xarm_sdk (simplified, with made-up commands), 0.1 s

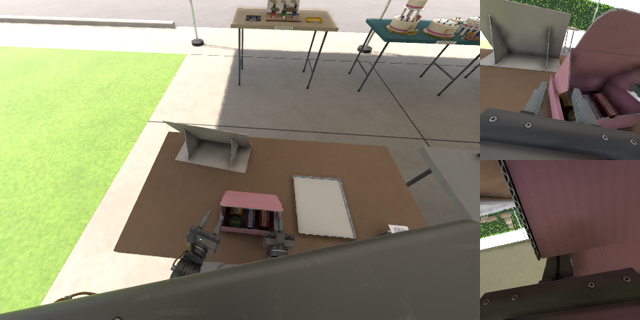R 329 -208 894, 96 -27 2, 27 96 0, 2. L 357 46 927, 84 -49 -22, -51 -86 -6, 44. Base. Head -10 54. Camera 120 -11 1615, 58 -10 -81, -17 -98 0
right.set_servo_cartesian([329.1, -208.0, 894.5, 9.7, 88.6, -6.0])
right.set_gripper_position(16)
left.set_servo_cartesian([357.3, 46.2, 927.4, -164.8, -76.7, -45.6])
left.set_gripper_position(340)
base.move(0.0, 0.0, 0.0)
head.move(-10.0, 54.1)

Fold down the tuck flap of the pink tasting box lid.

right.set_servo_cartesian([330.0, -208.4, 894.5, 17.7, 88.3, 2.2])
right.set_gripper_position(0)
left.set_servo_cartesian([358.7, 62.5, 954.1, -170.0, -69.9, -56.0])
left.set_gripper_position(363)
base.move(0.1, -0.1, 0.0)
head.move(-9.9, 54.0)
